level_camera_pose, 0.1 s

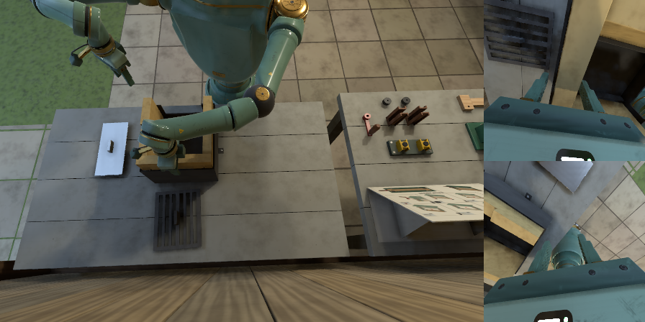R -396 659 544, 0 100 -1, -79 1 61, 52. L -215 753 271, 0 100 -1, -3 1 100, 60. Base. Camera 1645, 0 94 35, 100 0 0
R401665386500600499421501561052 L446688318500600499497501600060 B500500500

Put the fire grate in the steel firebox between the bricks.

hold
